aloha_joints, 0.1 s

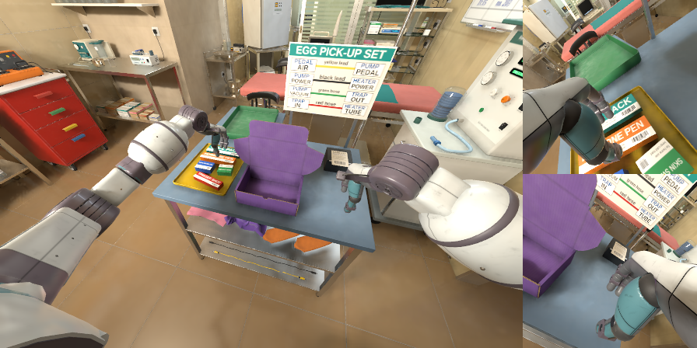R joints 72 48 -54 130 37 -94 63, 618 -142 178, 0 -1 -100, 100 0 0, 60, tips 22 18 153, 30 98 155, 6 98 155. L joints 64 45 -30 81 46 -67 14, 856 430 84, -1 0 -100, -100 2 1, 51, tips 21 -22 154, 30 -94 155, 6 -94 154. Torso joints 488. Base. Head 16 44. Camera 189 23 636, 69 20 -69, 28 -96 0
[1.109, 0.782, -0.532, 1.414, 0.799, -1.168, 0.248, 0.43, 0.021, -0.022, 0.154, 0.030, -0.094, 0.155, 0.006, -0.094, 0.154, 1.250, 0.841, -0.944, 2.269, 0.650, -1.640, 1.105, 0.51, 0.022, 0.018, 0.153, 0.030, 0.098, 0.155, 0.006, 0.098, 0.155, 0.488, 0.000, 0.000, 0.000, 0.281, 0.768]

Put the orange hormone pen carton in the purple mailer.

[1.098, 0.782, -0.531, 1.418, 0.784, -1.163, 0.269, 0.45, 0.021, -0.020, 0.154, 0.030, -0.096, 0.155, 0.006, -0.096, 0.154, 1.250, 0.841, -0.944, 2.268, 0.650, -1.639, 1.104, 0.51, 0.022, 0.017, 0.153, 0.030, 0.098, 0.155, 0.006, 0.098, 0.154, 0.488, 0.000, 0.000, 0.000, 0.280, 0.768]
